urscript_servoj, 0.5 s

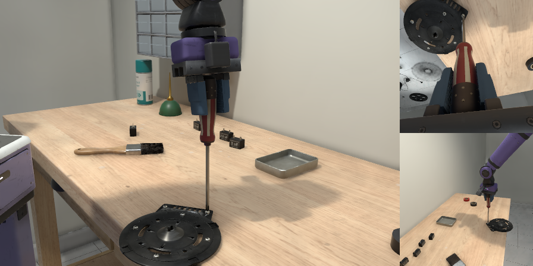R joints -13 27 8 111 -24 41 -87, 778 82 199, 12 -17 -98, 82 57 0, 27. Camera 836 -494 331, -12 95 -29, 99 13 1
servoj([-0.2255, 0.4773, 0.1402, 1.9437, -0.4133, 0.7091, -1.5181])
rq_move(181)

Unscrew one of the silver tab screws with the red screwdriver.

servoj([-0.0668, 0.4693, 0.3119, 1.9892, -0.4888, 0.5991, -2.0356])
rq_move(207)
